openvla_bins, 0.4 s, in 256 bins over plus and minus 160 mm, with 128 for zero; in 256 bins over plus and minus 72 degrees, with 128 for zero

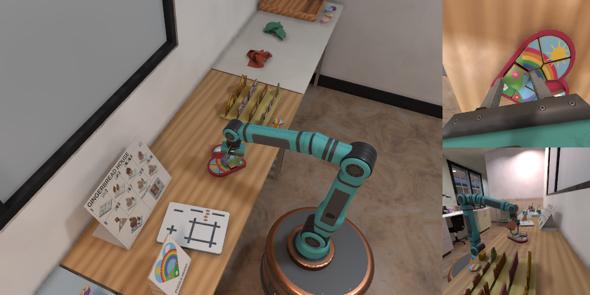R 57 70 1819, -1 66 75, -99 -12 9, 56. Base. Camera 1453, 1 -66 -75

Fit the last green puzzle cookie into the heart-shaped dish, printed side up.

128 133 133 128 128 128 127 128 128 128
